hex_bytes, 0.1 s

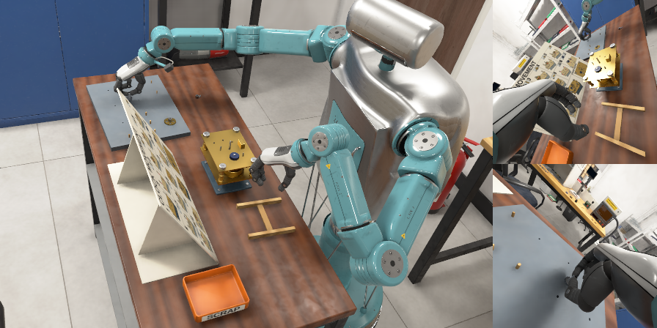R -266 1007 1356, -6 100 -3, -92 -7 -38, 0, tips 17 35 106, 19 54 107, 6 44 65. L 168 860 865, 0 100 0, 92 -1 -39, 36, tips 15 -21 124, 24 -72 125, 6 -72 125. Base. Camera 1892, 8 68 73, 99 -12 0

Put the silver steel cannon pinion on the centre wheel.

8008017E6800800800FFF8008008008008008008008008008008008008008008009E7800800800800800800800800800800800800
